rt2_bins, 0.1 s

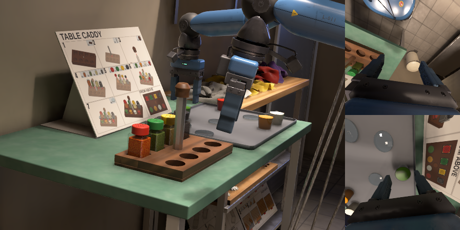R 545 -392 72, 0 1 -100, 100 -9 0, 62. L 268 237 174, 17 3 -98, -12 99 0, 94. Base. Camera 46 1284 422, 30 -93 -23, -94 -32 8

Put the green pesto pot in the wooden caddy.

0 128 128 128 128 128 128 86 128 128 128 128 128 128 0 128 128 128
